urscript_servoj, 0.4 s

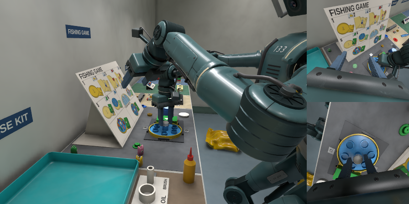R joints 85 3 -92 72 -94 87 -73, 480 52 49, -1 0 -100, 60 80 0, 35. L joints 74 63 -55 114 -102 66 17, 532 225 242, 63 -38 -67, -52 -85 -1, 66. Torso joints 311. Base. Camera 253 786 374, 34 -89 -30, -93 -36 1
servoj([1.4842, 0.0456, -1.6014, 1.2609, -1.6359, 1.5098, -1.2755]) # right
rq_move(173) # right
servoj([1.2858, 1.1079, -0.9567, 1.9855, -1.7845, 1.1515, 0.2935]) # left
rq_move(102) # left
set_torso([0.311])
set_base([0.000, 0.000, 0.0000])

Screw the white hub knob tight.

servoj([1.4938, 0.0433, -1.6151, 1.2555, -1.6201, 1.5024, -2.1232]) # right
set_base([0.000, 0.000, -0.0001])
